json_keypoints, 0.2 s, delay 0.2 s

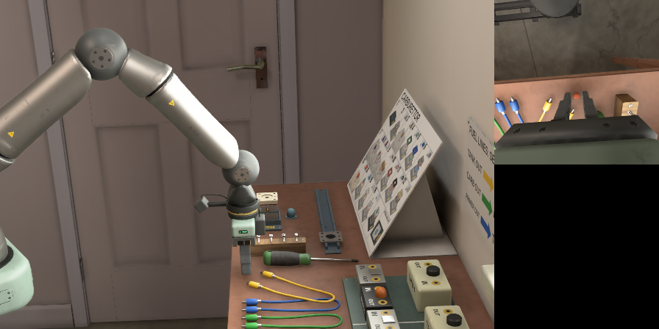R 545 -233 20, 0 0 -100, 57 82 0, 22. Base. Camera -308 -1557 845, 51 78 -35, 82 -56 -5
{"arm": {"points": [544.8, -233.0, 140.3, 533.0, -250.3, 20.3, 556.6, -216.1, 20.3]}, "base": [0.0, 0.0, 0.000]}

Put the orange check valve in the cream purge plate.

{"arm": {"points": [544.6, -234.1, 140.7, 536.6, -245.5, 20.6, 553.4, -221.1, 20.8]}, "base": [0.1, 0.0, 0.000]}
